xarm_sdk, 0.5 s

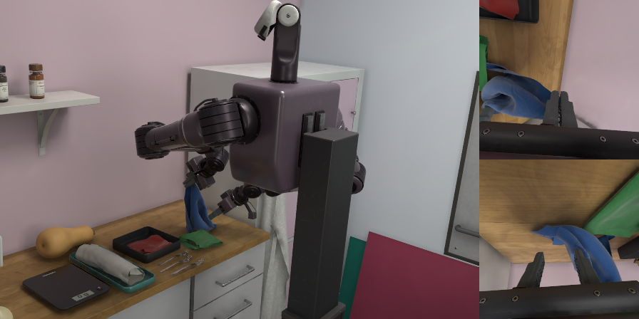R 493 -255 949, 71 14 -69, -19 98 -1, 45. L 541 -148 1085, 77 -10 -64, 64 3 77, 2. Base. Camera -739 1156 1708, 60 -75 -27, -77 -64 6
right.set_servo_cartesian([492.9, -254.9, 948.7, -179.5, 46.3, -168.5])
right.set_gripper_position(344)
left.set_servo_cartesian([541.4, -147.7, 1084.8, 129.7, 5.0, 87.0])
left.set_gripper_position(14)
base.move(0.0, 0.0, 0.0)

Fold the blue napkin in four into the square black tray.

right.set_servo_cartesian([482.2, -256.4, 949.6, -179.5, 46.3, -168.4])
left.set_servo_cartesian([540.7, -147.5, 1088.5, 129.6, 5.0, 87.0])
left.set_gripper_position(20)
base.move(0.0, 0.1, 0.0)
